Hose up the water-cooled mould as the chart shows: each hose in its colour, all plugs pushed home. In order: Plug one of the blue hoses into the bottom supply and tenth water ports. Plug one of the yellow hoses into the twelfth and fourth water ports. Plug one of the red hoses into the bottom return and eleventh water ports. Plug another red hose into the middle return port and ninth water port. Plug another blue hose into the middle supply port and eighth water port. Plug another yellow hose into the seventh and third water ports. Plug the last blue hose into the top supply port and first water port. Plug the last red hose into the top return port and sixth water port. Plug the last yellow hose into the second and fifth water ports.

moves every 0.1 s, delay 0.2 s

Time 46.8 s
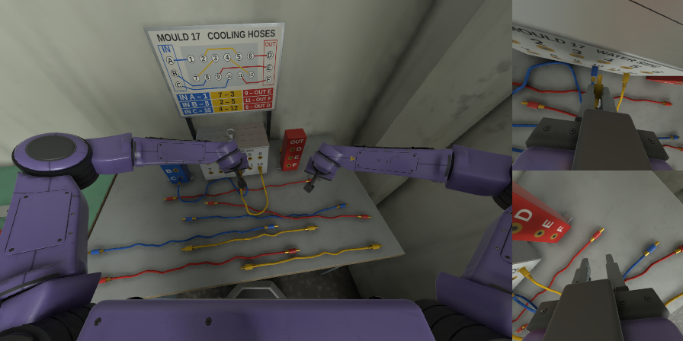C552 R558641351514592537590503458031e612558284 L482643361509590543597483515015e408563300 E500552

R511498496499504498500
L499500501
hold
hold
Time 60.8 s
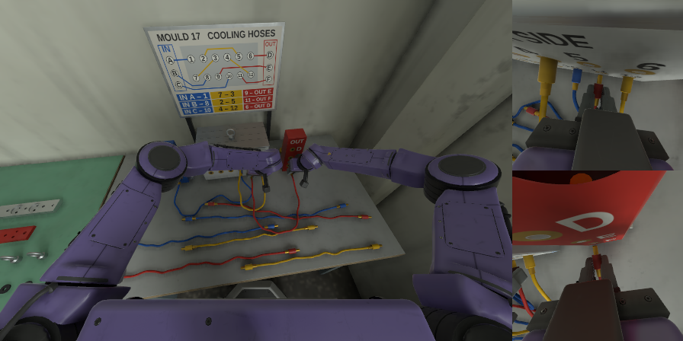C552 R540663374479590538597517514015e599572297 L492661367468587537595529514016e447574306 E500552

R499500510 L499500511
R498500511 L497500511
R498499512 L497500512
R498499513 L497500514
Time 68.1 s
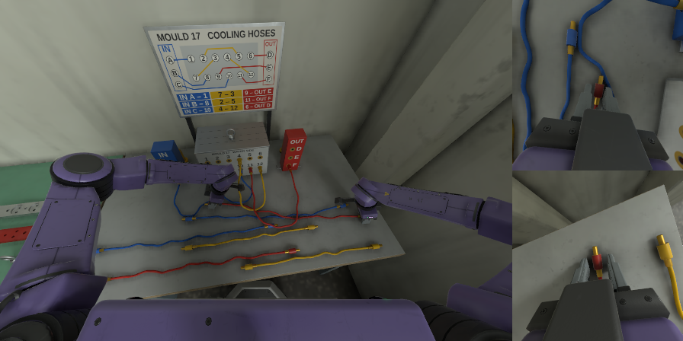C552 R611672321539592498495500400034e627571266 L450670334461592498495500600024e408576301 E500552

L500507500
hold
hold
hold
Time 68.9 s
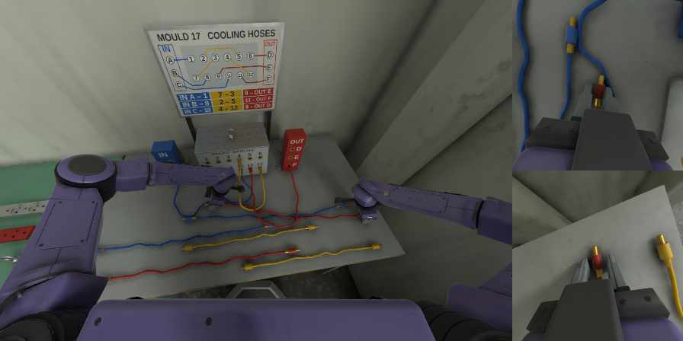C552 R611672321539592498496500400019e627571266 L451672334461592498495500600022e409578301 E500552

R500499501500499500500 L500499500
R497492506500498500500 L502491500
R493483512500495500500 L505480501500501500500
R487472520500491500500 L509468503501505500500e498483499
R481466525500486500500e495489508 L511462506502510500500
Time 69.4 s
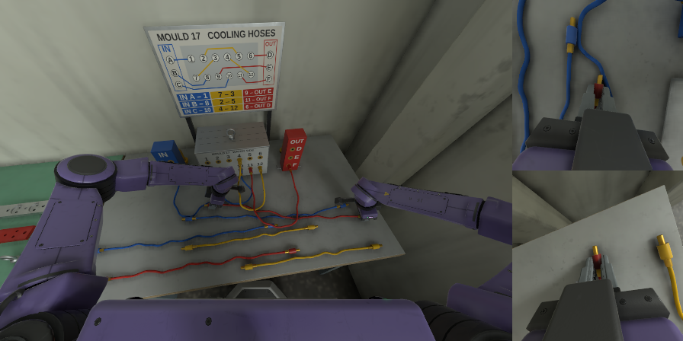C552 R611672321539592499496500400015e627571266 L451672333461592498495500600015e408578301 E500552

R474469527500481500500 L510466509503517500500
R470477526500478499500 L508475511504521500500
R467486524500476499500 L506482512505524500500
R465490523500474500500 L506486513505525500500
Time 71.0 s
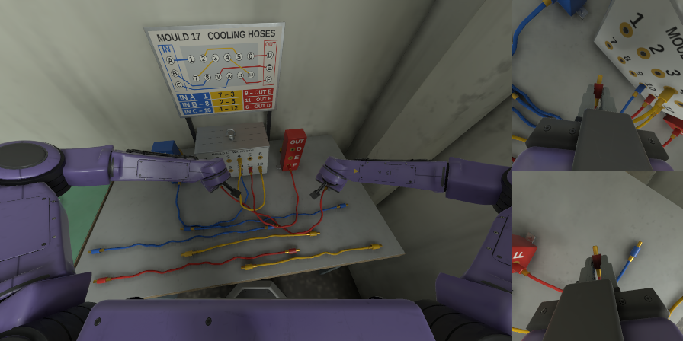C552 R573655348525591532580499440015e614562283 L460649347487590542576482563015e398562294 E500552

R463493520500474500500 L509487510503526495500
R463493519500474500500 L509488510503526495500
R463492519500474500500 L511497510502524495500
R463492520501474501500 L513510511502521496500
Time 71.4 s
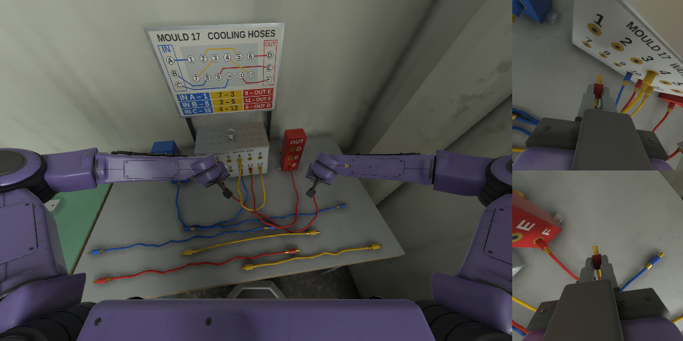C552 R561653355515591538594499465015e609561288 L463645350503589546589476539015e392563290 E500552

R463493519501474501500 L515528510501515497500
R464494520501474501500 L516542511
R469496523501478500500 L514546514
R475498526500483500500 L511541517e520525517
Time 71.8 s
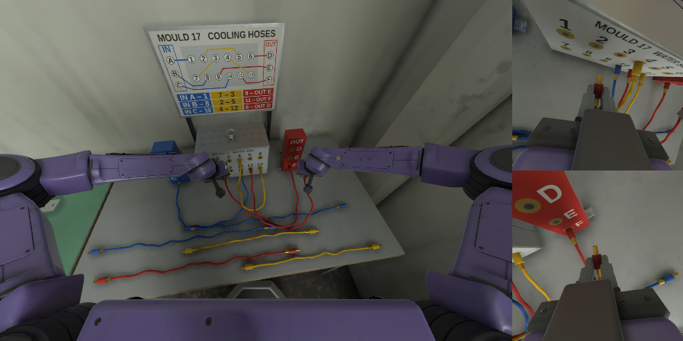C552 R550651361503591541600499493015e605560292 L467646354518587545594472517015e391565289 E500552

R483500524 L506528517
R490501519 L503516515
R496501511
L500503504
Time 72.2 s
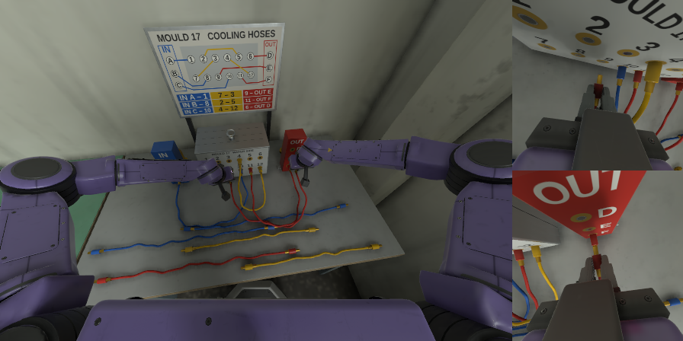C552 R541650368495591541599499513015e599561296 L470659358520587545595471514015e396573294 E500552

R500500502
hold
hold
hold
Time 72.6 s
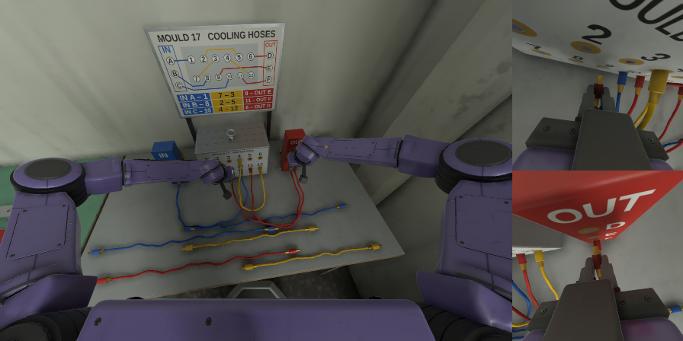C552 R540650371494591541599500515015e597562297 L471661361520587545595471514015e398574295 E500552

L500500500
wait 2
R500499502 L500499502
R500498504 L499499505500501500500
R500498507 L499499507
R500499507 L499499507499501500500
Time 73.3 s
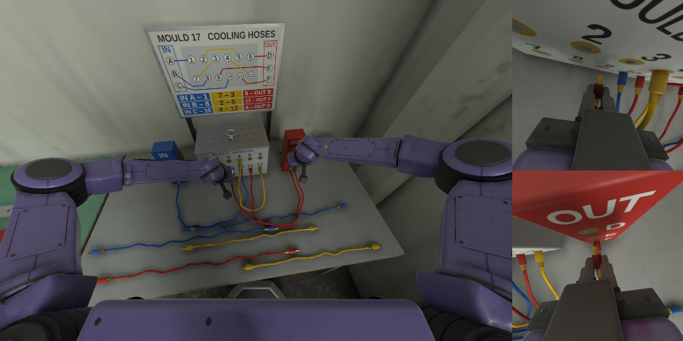C552 R540651371494591541599500515015e597562297 L471662361520587545595471514015e398574295 E500552

R500499508 L499499507
R499499507 L499499507
R499499508 L498499509
R499500510 L498500510
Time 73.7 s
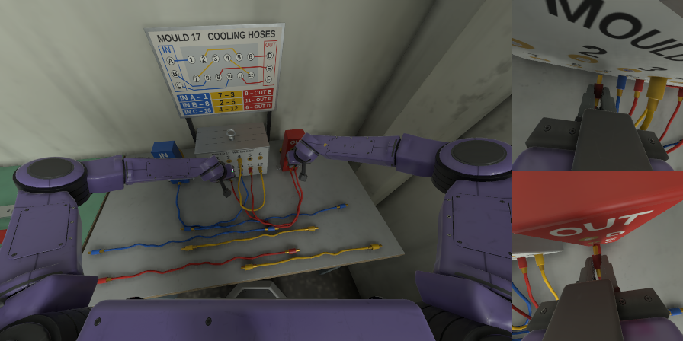C552 R540650374494591541599500515015e596563298 L471661363521587544595471513015e399574296 E500552

R498500511 L498500510
R498500511 L498500511
R498500512 L498500512
R498500513 L498501513501500500500
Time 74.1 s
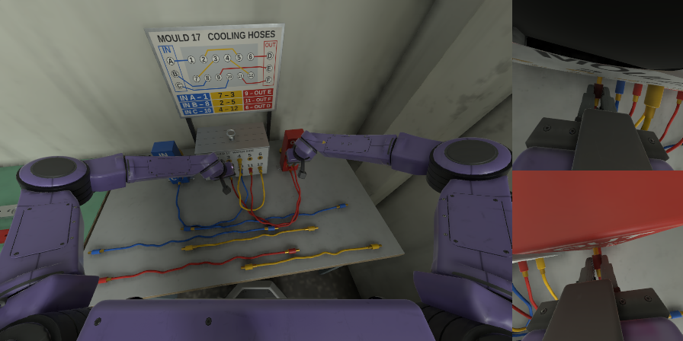C552 R539650376494591540599500515015e594564299 L470661366521587544595471513015e400574297 E500552

R498500513 L498501513
R498500513 L498501513
R498500514 L498501514
R498500515 L498501515
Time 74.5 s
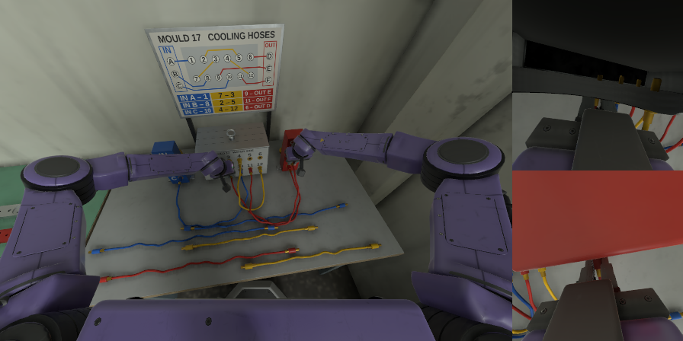C552 R539650379495592540599500514015e592564301 L470661368521588543595471513015e400575298 E500552

R498500515 L498501515
R498500514
R498500509 L498501511
R499500504 L499501503
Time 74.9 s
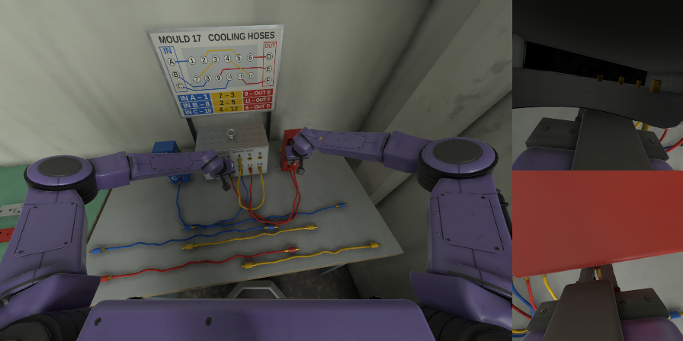C552 R539650381495592539599500514015e591565303 L470661370521588542595471513015e401575300 E500552

R500500501 L499501501
R500500499 L500501499
R500500500 L500501500
R500500502 L499501502
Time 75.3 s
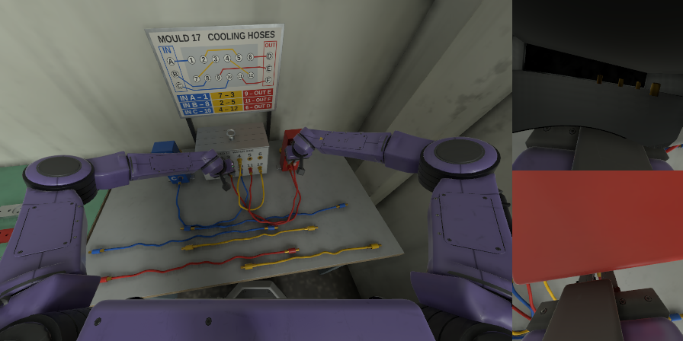C552 R539650379495592540599500514015e592564301 L469661369521588543595471513015e401575298 E500552

hold
hold
hold
R500500502500500500516 L500501502500500500516
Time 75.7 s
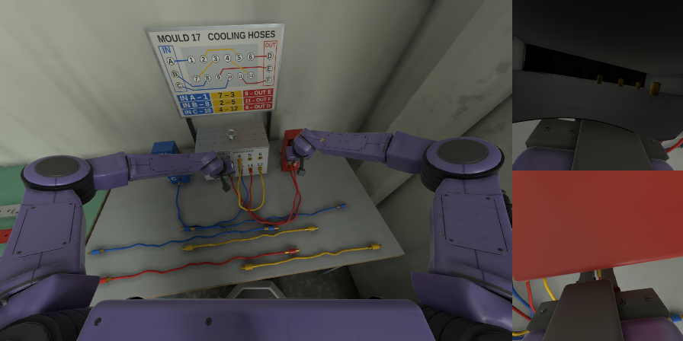C552 R539650379494591540599500515015e593564300 L470661369521587544595471513015e401574297 E500552

hold
hold
L500500500
R500498499 L499498499
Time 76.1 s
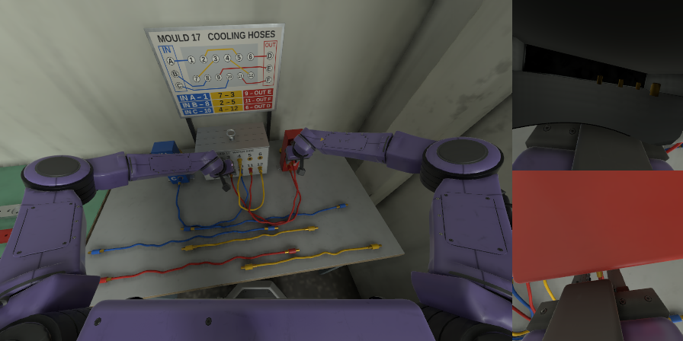C552 R539650379494591540599500515031e592564300 L470661369521587544595471513029e401574297 E500552

R500492495 L498490495
R501485491 L495482492
R506478484500503500500 L493472487
R511476478500507500500e519485485 L491464483e480483485
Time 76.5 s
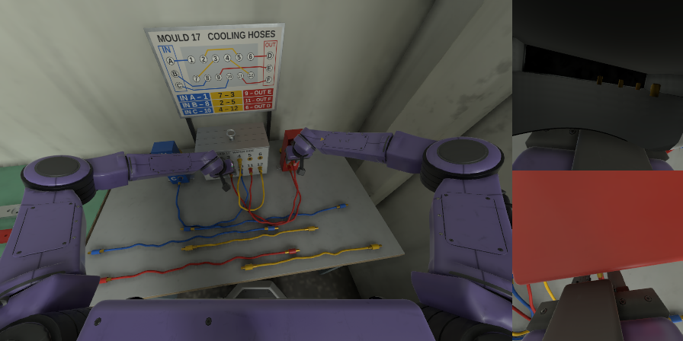C552 R539650379494591540599500515031e593564300 L470661369521587544595471513031e400574297 E500552

R518483476500513500500 L489460479500498500500
R523494477500517500500 L487460476500496501500
R527504478500521500500 L484472473499490502500
R528509479499522500500 L481486472499484503500
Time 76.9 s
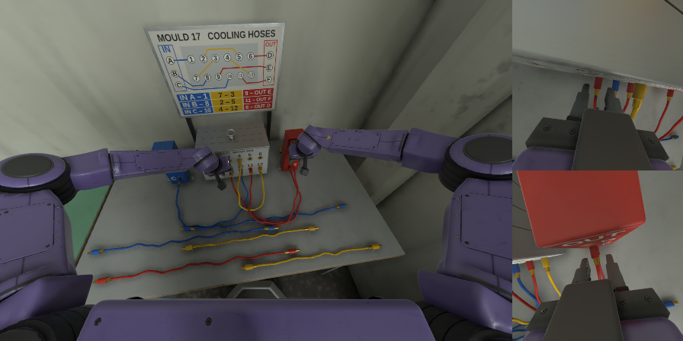C552 R542643373497591541600500509031e598559296 L467651364521587544595471513031e395568293 E500552

R528511479499523500500 L479500471498479504500
R528511479499523500500 L479507470498476505500
R528511479500523500500 L479510470498475505500
R528511479500523500500 L478511469497475505500
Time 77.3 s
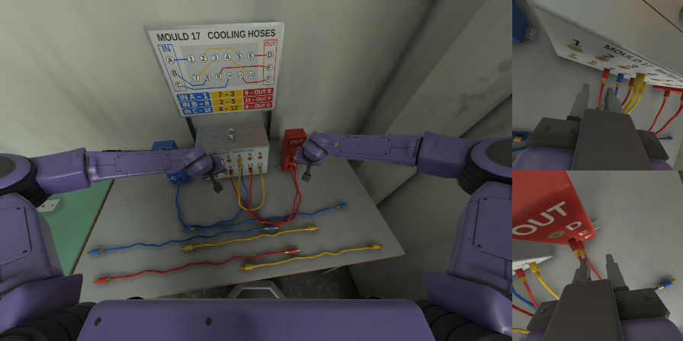C552 R550644367506591540599500486031e602557293 L461644356513588546593473526031e390563288 E500552

R528511479500523500500 L478511469497475505500
R528512478499523500500 L479512469497475504500
R528512478499522500500 L479512469497475504500e502503502
R528512478499522500500 L479512469496475504500
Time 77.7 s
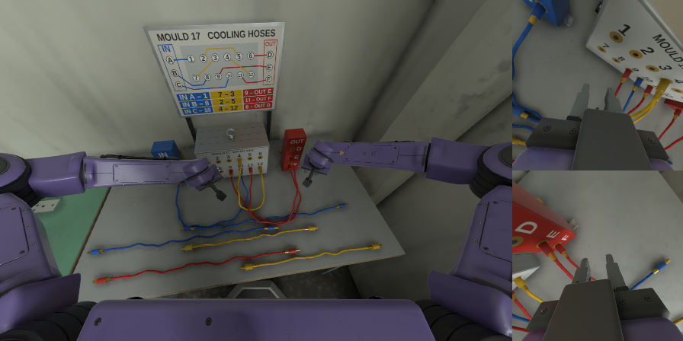C552 R559648360515591538592500462031e606557290 L455647346496589545584478550031e389562287 E500552

R528511478500523500500 L479512468496475504500
R528511478500523500500 L480512468496475504500
R528511477500523500500 L480511468496476503500
R528511477499523500500e511508491 L480511468495476503500
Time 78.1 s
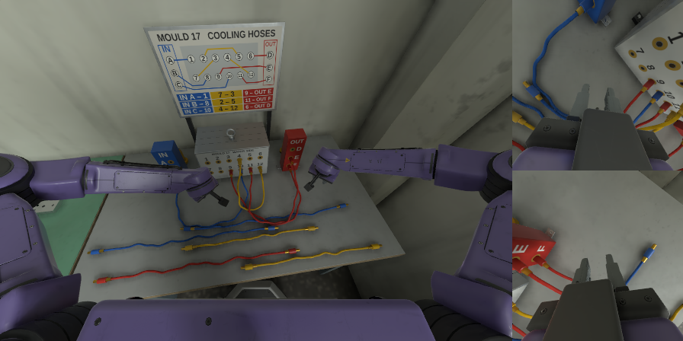C552 R568651354523592532581500441031e609558287 L448651336481591538568484572031e389563287 E500552

R527511477499523500500 L480511467495476503500
R527512477499523500500 L481511467495475502500
R527512478500523500500 L481512467495475502500
R527511478500522500500 L481512467495475502500
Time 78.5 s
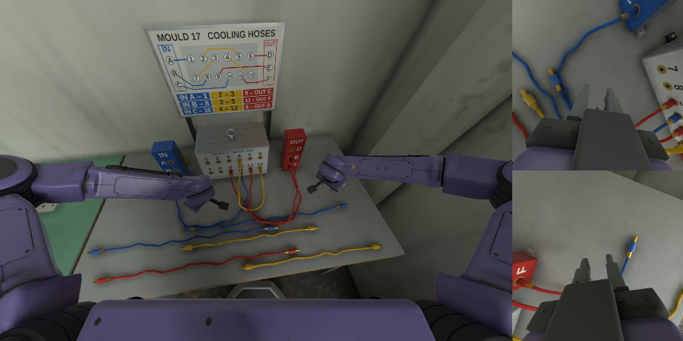C552 R577655347530592525563500423031e613560284 L442654326470591527547489588031e389564287 E500552

R526511478500522500500 L482512467495476502500
R525510479500521500500 L483511468495476501500
R521509482500518500500 L485509472495479500500
R517507485500515500500 L488508477496483500500
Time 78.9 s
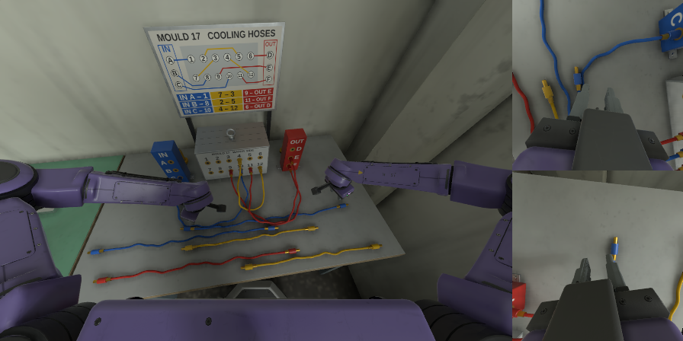C552 R585658340535592517543500410031e616562281 L436658316463592514522494597031e387566286 E500552

R512505489500510499500 L491505483497488500500
R508503493499507499500 L494504489498492500500
hold
R502501498500502500500 L498501497
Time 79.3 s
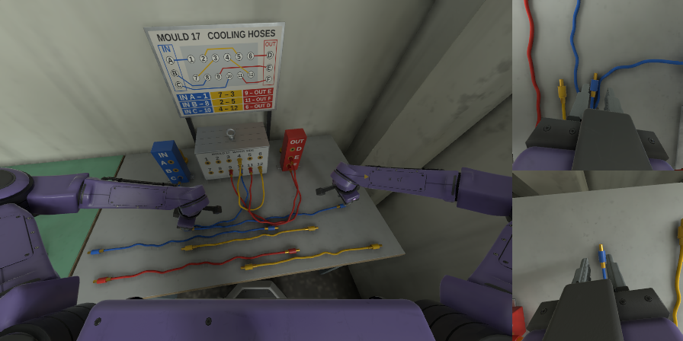C552 R591661335538592511526501404031e619564278 L432661308461592502502499600031e385568284 E500552

hold
hold
hold
hold
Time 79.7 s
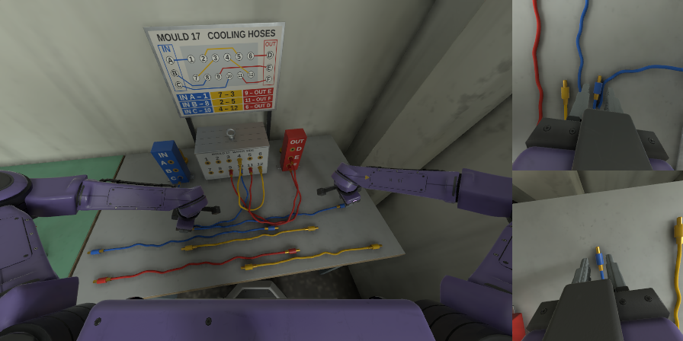C552 R592661334538592509523500403031e619564278 L431661307461592499498500600031e384569283 E500552

R499508500500500500503 L500507501500500500493e500506501
R499517499 L500513502500501500500e502510503
R498525499 L501519502
R499528499 L501521502
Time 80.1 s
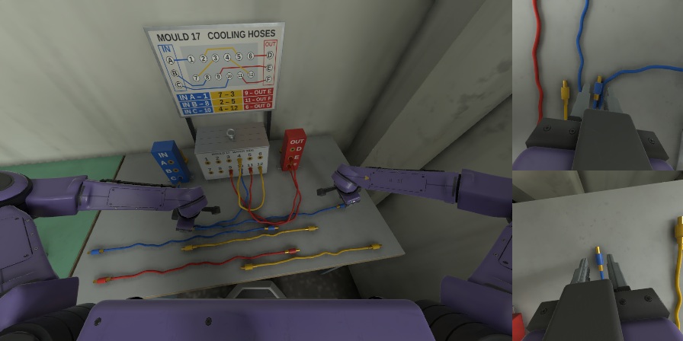C552 R592662334538592509523500403034e619564278 L431662307461592499498500600024e384569283 E500552

R499524500 L501519501500501500500
R500519500 L500514499
R500511500 L500508495
L500504489
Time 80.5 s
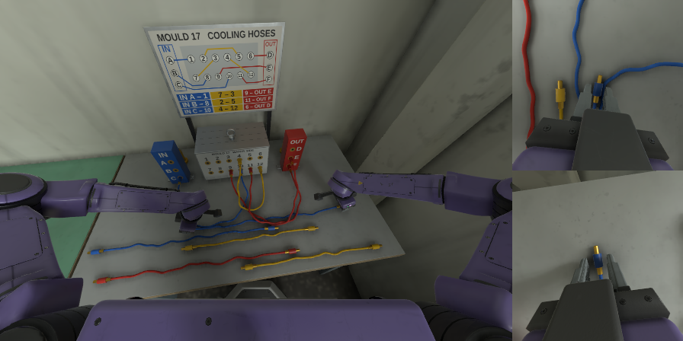C552 R592670333538592509523500403034e617568281 L432668307461592499499500600024e385573285 E500552

L500502488
L500502490
L500504494
L500506496
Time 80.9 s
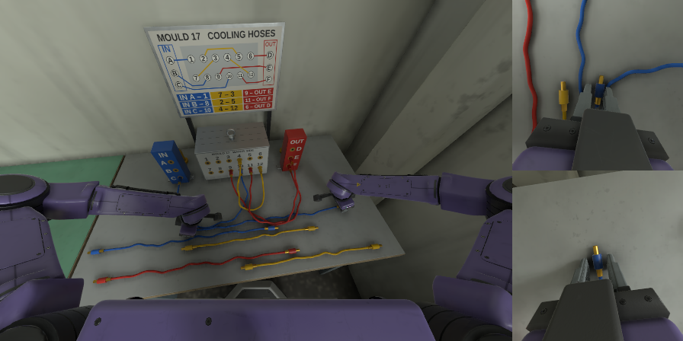C552 R592672334538592509523500403034e616569282 L432670305461592500499500600024e385574285 E500552

L500507498
L500507499
hold
hold
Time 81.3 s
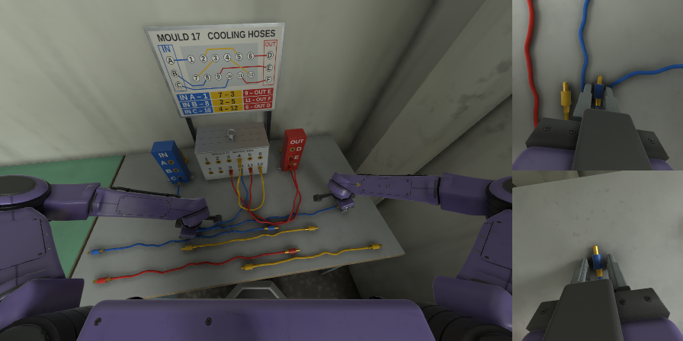C552 R592673334538592509523500403034e616569282 L432671304461592500499500600024e385575285 E500552

hold
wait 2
R500500501500500500466 L499507499499500499476
hold
hold
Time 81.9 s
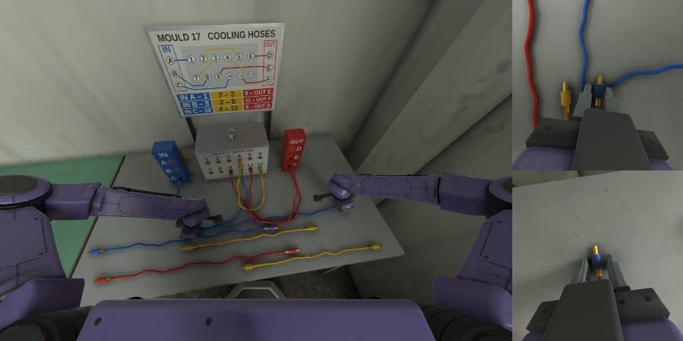C552 R592673334538592509523500403034e616569283 L432671304460592500500499600024e385575286 E500552

hold
R498495501 L500503500
R496485500 L501497500
R495471496499500500500 L503486500
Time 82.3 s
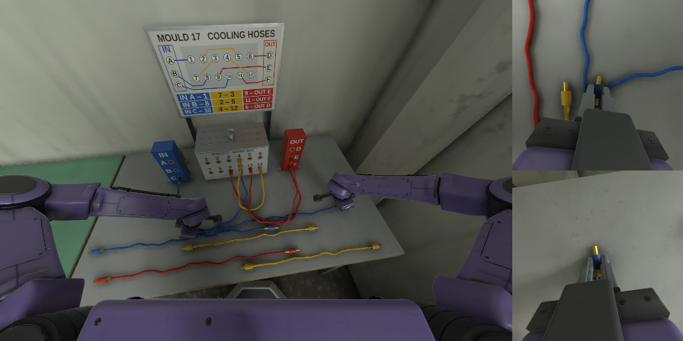C552 R592673334538592509523501403015e616569283 L431671304461592500500500600015e385575286 E500552

R495457489498498499500e510483483 L506474500499501500500
R498450476495495499500 L507461502498502500500
R502449461492492498500 L507453504496504501500
R505457447489489496500 L506452505493506501500
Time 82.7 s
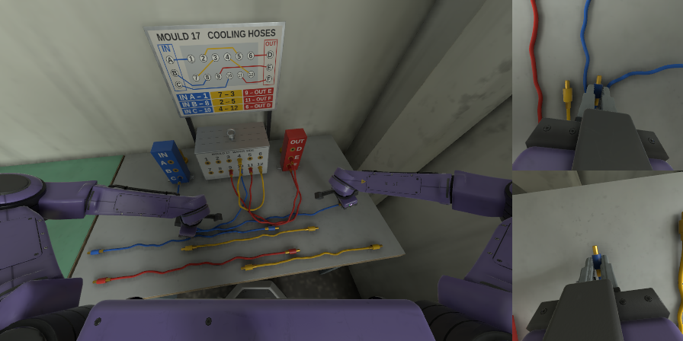C552 R591663331538592509524499403015e618565279 L433666303461592500500500600015e385573284 E500552

R508467436487486495500 L505458504490509501500
R501475435487484494500 L504468500488512502500
R489478442489481494500 L503477496487514502500
R472479460493479496500 L501485497489516502500e505490503
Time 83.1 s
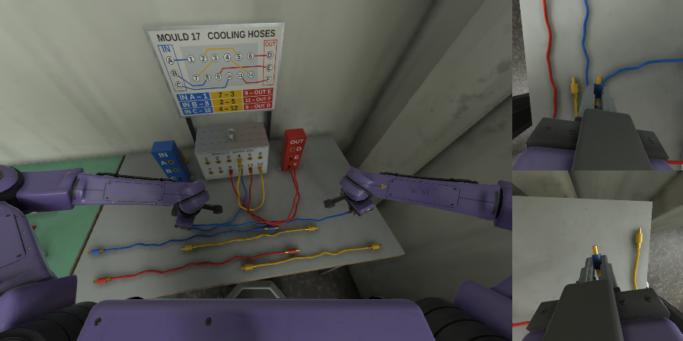C552 R592650316541591505536489407015e625560267 L434653305461592495507508599015e385565284 E500552

R455478485497477498500 L497490502492517502500
R442479506501477500500 L493495509496519501500
R433481519503478502500e468478547 L490497516500519501500
R428486525504478504500 L488499520502519499500
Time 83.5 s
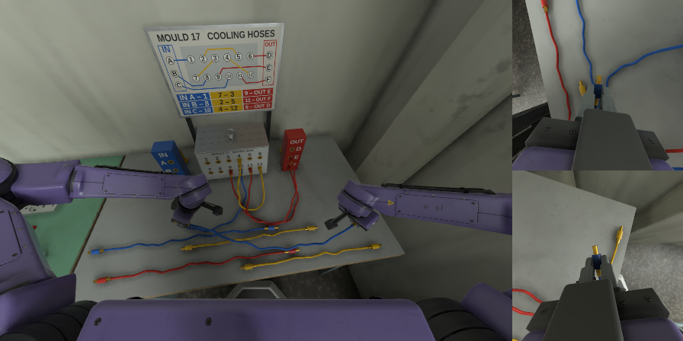C552 R583643305543590508554481418015e626557263 L434647305457590493524519595015e386561285 E500552

R426490526504478506500 L487500523505519499500
R424494526505478507500 L487501524506519498500
R422497526505478507500 L487501525506519497500
R421499525504478507500 L487501525506519497500
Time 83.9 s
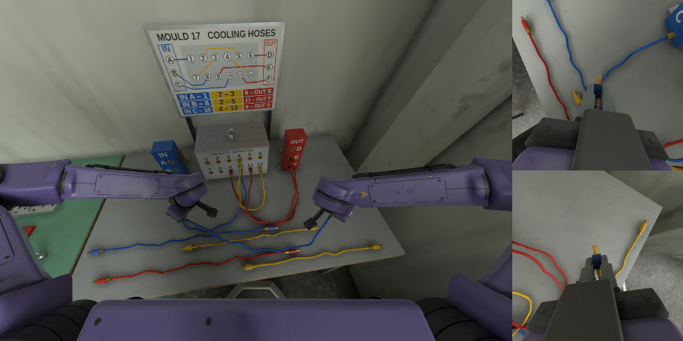C552 R562638312537590521572486432015e615550277 L431647311457590503543517589015e385558282 E500552

R421500525504478507500e454505538 L487501525506519496500
R421501525504479507500 L487501525506519496500
R421501524504479508500 L488501525506519496500
R421501524503478508500 L488501524505519496500
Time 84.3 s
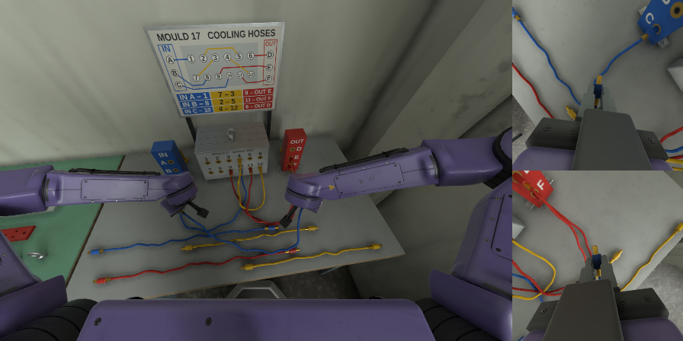C552 R542638319527591531585492448015e600548291 L427647318462591516559511580015e381558277 E500552

R421500523503478508500 L488501524505518496500
R421500523502478508500 L488500524505518495500
R421500523502478508500 L489500524505519495500
R421500523502478508500e460519516 L489501524505519494500
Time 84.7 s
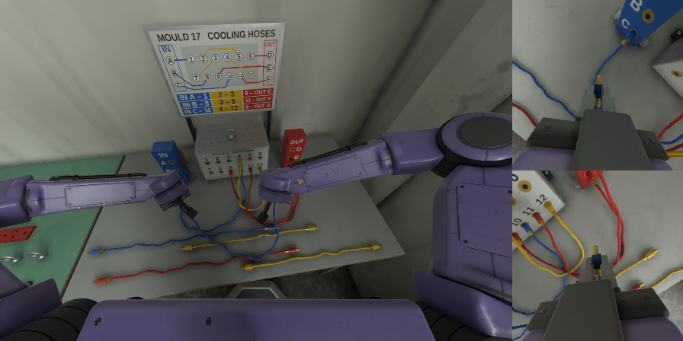C552 R515638327511591540596501471015e586551299 L423648326472591529576503565015e376561270 E500552

R421500523501479508500 L489500524504519494500
R422502523501479509500 L489500524504519494500
R423505524501480509500 L489500523504519494500
R428515527501482508500 L489501523503518494500
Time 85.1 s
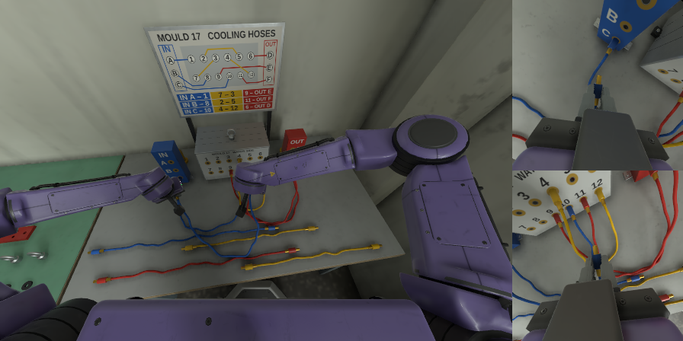C552 R494638334497591541599507490015e573556305 L420648333482591537586496551015e372564262 E500552

R437528530501486506500 L489501523503518494500
R449541533500490504500 L489501524502518494500
R461551535500494503500 L490502525502517494500
R472550535 L491502526502513495500
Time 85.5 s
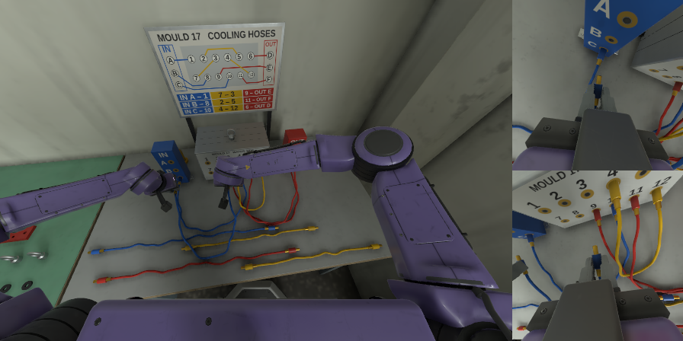C552 R470644343482590539598515511015e559564307 L416649341498591542595488530015e369567257 E500552

R481542535 L493502524502509497500
R487529530 L495502521501505498500
R493517524 L497501516
R496509516 L499501510
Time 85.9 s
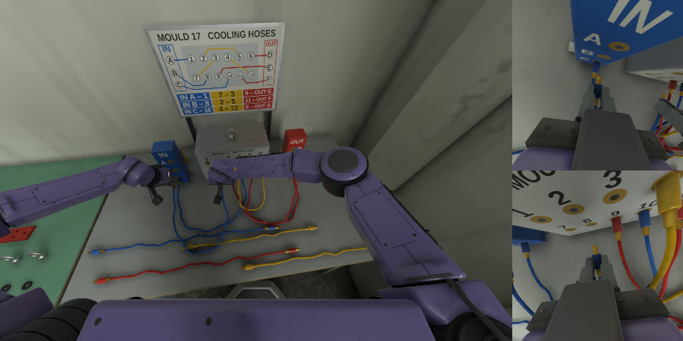C552 R461658354479590538598516514015e547577307 L413649349508590543597483516015e369568258 E500552

hold
hold
hold
hold
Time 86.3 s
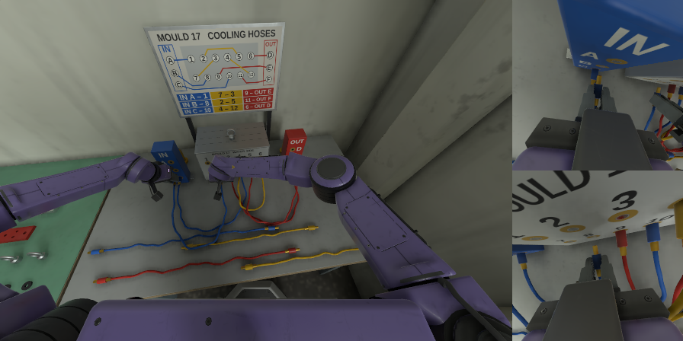C552 R459661359479590538597517515015e543582305 L413650352510590543597483515015e371567261 E500552

hold
R500500502 L499498503500501500500
R500499505 L499496506500502500500
R499499507499500500500 L498494508501503500500
R499499507 L498495509
R499499507 L499496508
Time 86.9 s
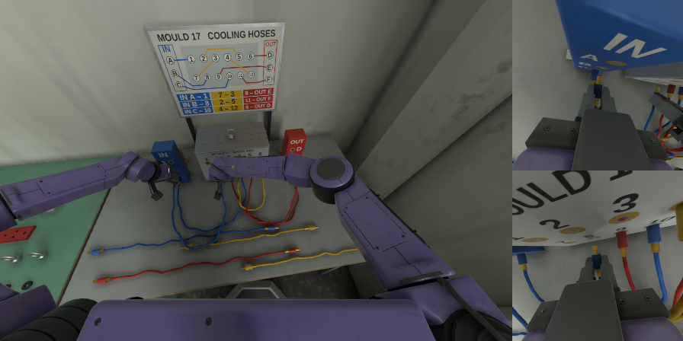C552 R459661360479590538597517515015e542583305 L412649353510590543597482514015e371566261 E500552

R499499507 L499498508500501500500
R500499509 L499499509
R499499510 L499500510e503501507
R499500511 L499500509
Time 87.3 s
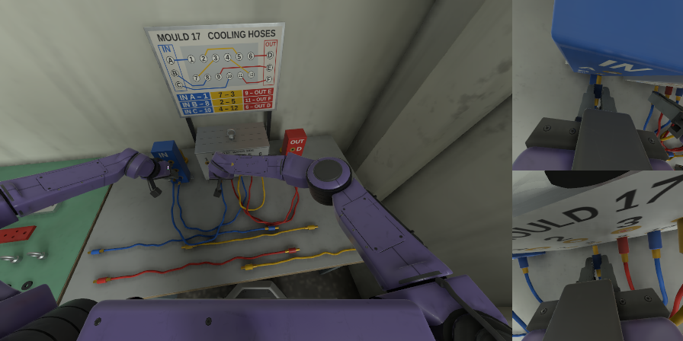C552 R459661362479590538597517515015e541583305 L412648355511589544598482512015e371566263 E500552

R498500511 L499500509
R498500512 L499500508
R498500513 L499500508
R497500513 L499500506
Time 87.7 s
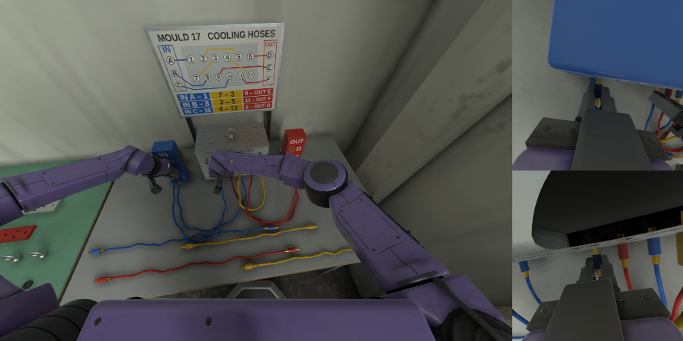C552 R458661365479590537598517514015e538585305 L411648358511590543598483511015e372566266 E500552

R497500512 L500500503
R497500513 L500500502
R497501514
hold
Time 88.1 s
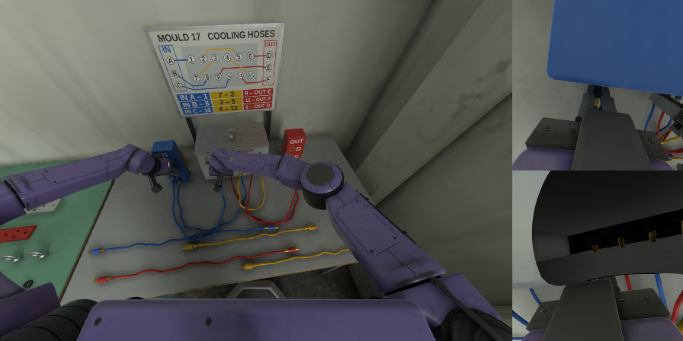C552 R458661367479591536598517514015e536586304 L411648359511590543598483512015e372566267 E500552

hold
R499500507
R499500503
R500500500
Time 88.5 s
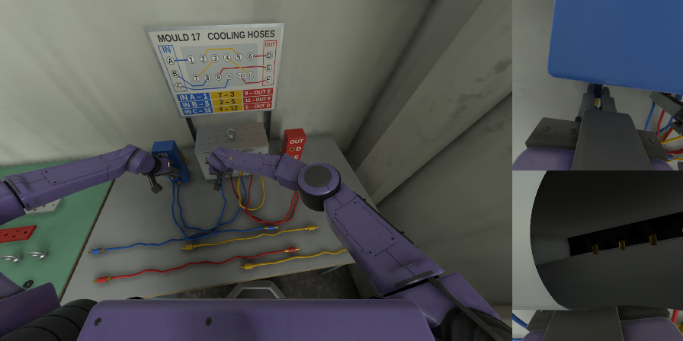C552 R458661368479591536598517514015e535586304 L411648359510589543598483512015e372566267 E500552

R500500498
R499500499
R499500501
hold
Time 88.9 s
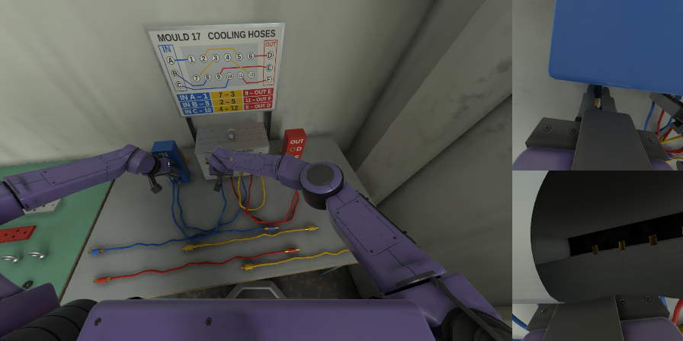C552 R458661367479590537598517514015e537585304 L411648359511590543598483511015e372566265 E500552

hold
hold
hold
L500500502500500500512
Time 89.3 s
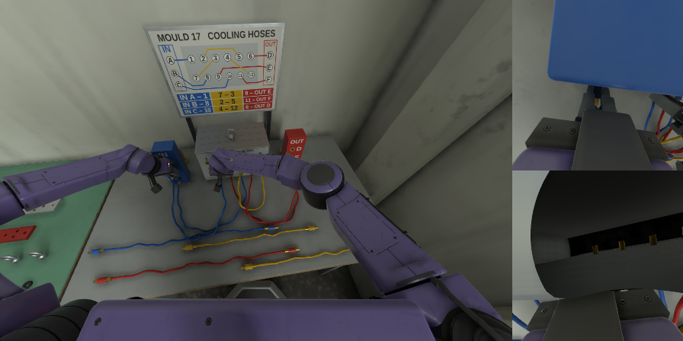C552 R458661367479590538598517514015e537585304 L411648359511590543598483512015e372566266 E500552

hold
L500501501
hold
L500502498500499500500
L501504497498498500500
